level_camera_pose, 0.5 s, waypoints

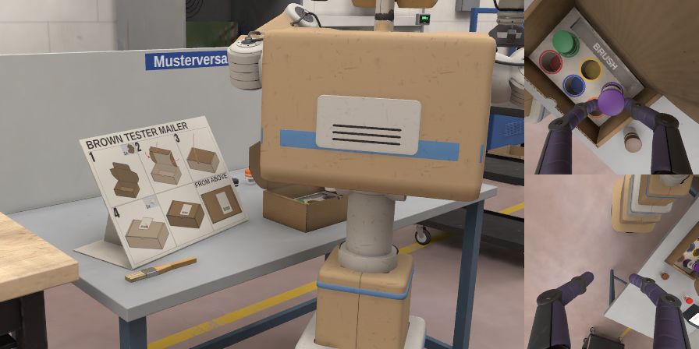R 570 175 1522, 0 100 0, -95 0 32, 52, tips 0 -35 146, 0 34 146. L 205 443 1725, -17 98 -1, -3 0 100, 33, tips 0 25 146, 0 -25 146. Base. Camera 548, 0 25 97, 100 -2 0
R642544630500600500405500532052t500500500i500500500 L551611681483598499497500600033t500500500i500500500 B500500500

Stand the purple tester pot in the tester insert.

L551612681483599500497500600019t500485495i500523492
